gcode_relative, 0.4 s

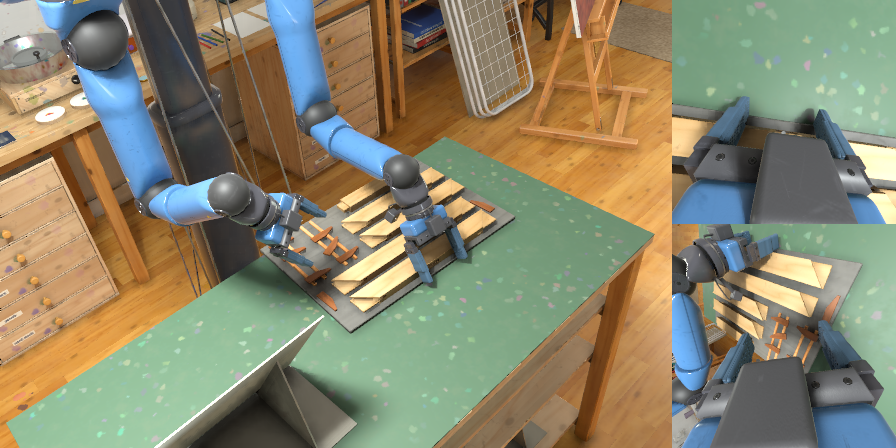R 414 -51 163, 14 60 -79, 40 -76 -51, 94. L 567 171 25, 55 -3 -84, -6 -100 0, 94. Base. Camera 1235 -577 1028, -62 44 -65, 66 75 -11

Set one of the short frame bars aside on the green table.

T2 G91 G1 X-14.1 Y1.5 Z0.2
M100 (base) -0.3 0.0 0.0
